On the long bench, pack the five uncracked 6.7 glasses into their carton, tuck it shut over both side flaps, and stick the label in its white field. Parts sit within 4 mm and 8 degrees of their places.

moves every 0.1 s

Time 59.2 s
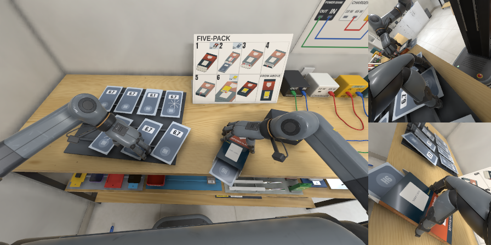C554 R552629316504600506416500555096t517486622i529602625m506600625r483599621e616592228 L453628308502600503405501532086t517505623i528403625m506401624r487460567e380579249 E496553

Ri501495501r498498501 Lt500487502i500505501m500506500r500500497
Ri501495501r498498501 Lt501485502i500506501m500507500
Ri501495501r497499500 Li500506501r500500497
Ri501495501r497499500 Lt501486501i500508501m500508500r500500497
Ri501495501r497499500
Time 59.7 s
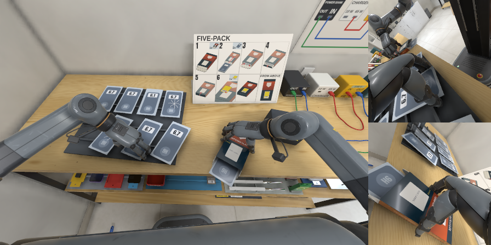C554 R552629316504600506416500555096t517486622i529602625m506600625r483599621e616592228 L453628308502600503405501532083t517503624i528403625m506402625r487459562e380579249 E496553

Ri501495501r497499500 Lr500500497
Ri501495501r497499500
Ri501495501r497498500 L500496500
Ri501495501r497498500 L500489500i500507501r500499498
Ri501495501r498498500 L500482500e499497501
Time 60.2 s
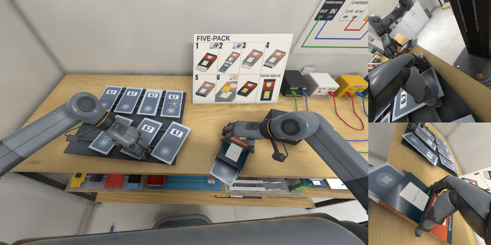C554 R552629316504600506416500555096t517486622i529602625m506600625r483599621e616592228 L453626308502600503405501532083t517503624i528404625m506402625r487459559e379578249 E496553

Ri501495501r498498500 L500478501
Ri501495501r498498501 L501478500m500507500r500499498
Ri501495501r498497501 L500481501
Ri501495501r498498501 L500487500
Ri501495501r497499500
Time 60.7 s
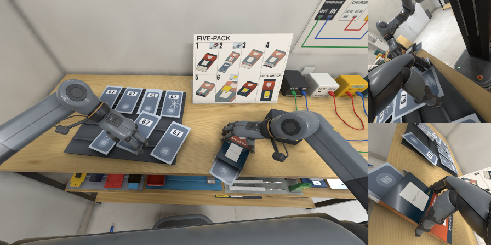C554 R552628316504600506416500555096t517486622i529602625m506600625r483599621e616592228 L453616308502600503405501532083t517503624i528404625m506402624r486458556e378575250 E496553

Ri501495501r497499500
Ri501495501r497499500
Ri501495501r497498500
Ri501495501r497498500 L505500497
Ri501495501r497498500 L514501490500501500500
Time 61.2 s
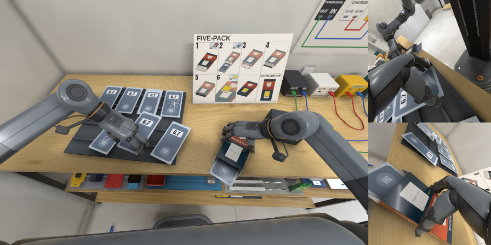C554 R553628316504600506416500555096t517486622i529602625m506600625r483599621e616592228 L455616307502600503405501532083t517503624i528404625m506402624r486458556e379575250 E496553

Ri501495501r498498500 L525503480500502500500
Ri501495501r498498500 L537505470500504500500
Ri501495501r498498501 L546506463500505500500
Ri501495501r498497501 L552506457500505500500
Ri501495501r498498501 L555506455500505500500
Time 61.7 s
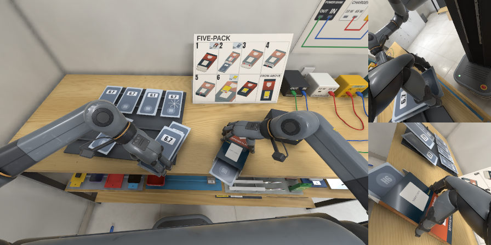C554 R552628316504600506416500555096t517486622i529602625m506600625r483599621e616592228 L477619287502600503408500540083t517503624i528404625m506402624r486458556e382580254 E496553

Ri501495501r497499500 L557506454500505500500
Ri501495501r497499500 L557506454500505499500
Ri501495501r497499500 L557506453499505499500e539531528
Ri501495501r497498500 L554506455499505500500e545531527
Ri501495501r497498500 L548507461500504500500e545526523
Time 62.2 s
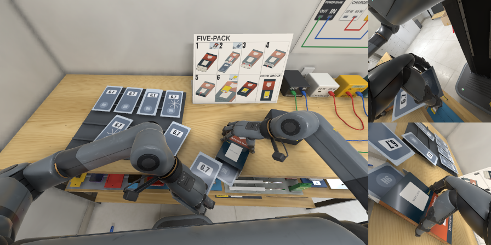C554 R552629316504600506416500555096t517486622i529602625m506600625r483599621e616592228 L506622263501600502412500548083t517503624i528404625m506402624r486458556e400595268 E496553

Ri501495501r498498500 L537510470500503499500
Ri501495501r498498500 L521515482500502499500
Ri501495501r498498501 L508515493
Ri501495501r498497501 L502509499
Ri501495501r498498501
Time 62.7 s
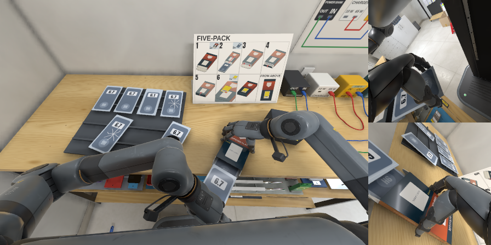C554 R553628316504600506416500555096t517486622i529602625m506600625r483599621e616592228 L514628256502600503413500550083t517503624i528404625m506402624r486458556e410601271 E496553

Ri501495501r497499500
Ri501495501r497499500
Ri501495501r497499500
Ri501495501r497498500
Ri501495501r497498500 L500500501
Ri501495501r497498500
Ri501495501r498498500 L500500501
Ri501495501r498498501
Ri501495501r498498501
Ri501495501r498498500
Ri501495501r497499500 L502504503
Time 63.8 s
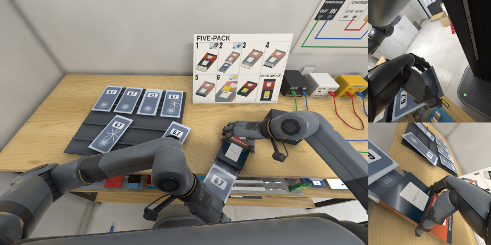C554 R552628316504600506416500555096t517486622i529602625m506600625r483599621e616592228 L514628257502600503413500550083t517503624i528404625m506402624r486458556e410601271 E496553

Ri501495501r497499500 L504508507t500486502i500506501r500499500
Ri501495501r498498500 L510507516
Ri501495501r498498500 L517503525
Ri501495501r498498500 L521500531
Ri501495501r498498501 L522500532500501500500
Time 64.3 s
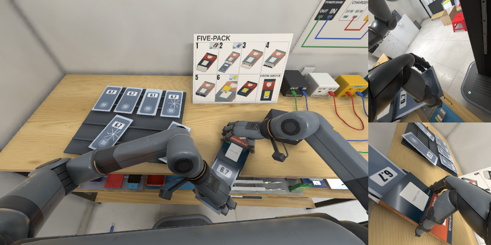C554 R552628316504600506416500555096t517486622i529602625m506600625r483599621e616592228 L522630268502600502413500550083t516503624i528404625m506402624r486457556e416602275 E496553

Ri501495501r498497501 L521500532
Ri501495501r498498501 L521500532500500500500
Ri501495501r497499500 L519500529
Ri501495501r497499500 L517501526499500500500
Ri501495501r497499500 L514502521499500501500
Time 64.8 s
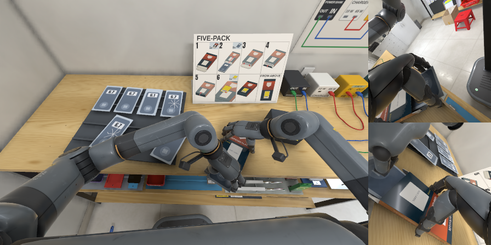C554 R552628316504600506416500555096t517486622i529602625m506600625r483599621e616592228 L532631283501600501414501551083t516503624i528404625m506402624r486457556e428600283 E496553

Ri501495501r497498500 L511502517499499501500
Ri501495501r497498500 L507501510
Ri501495501r498498500
Ri501495501r498498500
Ri501495501r498498501
Ri501495501r498497501 Lt501488502i500505501m500506501
Ri501495501r498498501 Lt500496500i500502500m500502500
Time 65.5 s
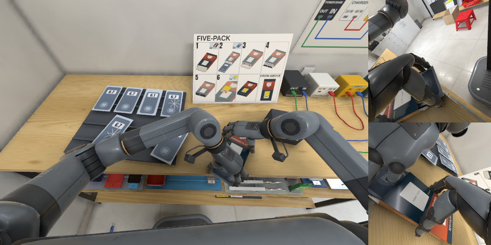C554 R553628316504600506416500555096t517486622i529602625m506600625r483599621e616592228 L535631287501600500414501550083t516503624i528404625m506402624r486457556e432599285 E496553

Rt502514504i501495501r497499500 Lt500501500i500499500m500499500
Ri501495501r497499500 Lt500501500i500499500m500499500
Ri501495501r497499500 Lt500501500i500498500m500498500
Ri501495501r497498500 Lt500501500i500498500m500497500
Ri501495501r497498500 Lt500501500i500498500
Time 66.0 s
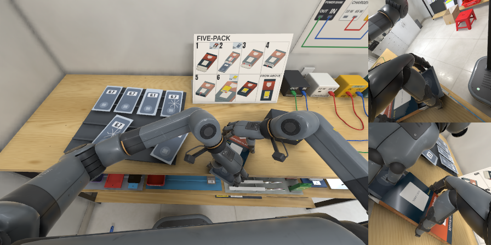C554 R553628316504600506416500555096t517486622i529602625m506600625r483599621e616592228 L535631287501600500414501550089t516506624i528401625m506400624r486457556e432599285 E496553

Ri501495501r497498500 Lm500498500
Ri501495501r498498500 Lt500501500m500498500
Ri501495501r498498500
Ri501495501r498498501
Ri501495501r498497501 Lm500501500
Ri501495501r498498501 L500499500
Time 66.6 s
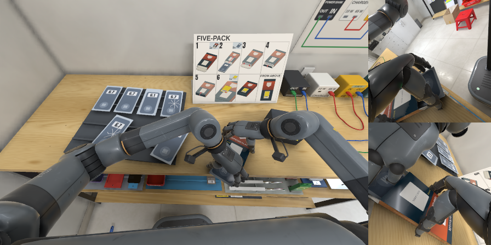C554 R552628316504600506416500555096t517486622i529602625m506600625r483599621e616592228 L535631287500600500413500550092t516507624i528400625m506398624r486457556e432599285 E496553

Ri501495501r497499500 L498491498
Ri501495501r497499500 L495481496
Ri501495501r497499500 L481478500500499500500i500499500r500502504
Ri501495501r497498500 L464480507500497500500t501501500r500503506
Ri501495501r497498500 L447486517501496500500i500499500r500503507
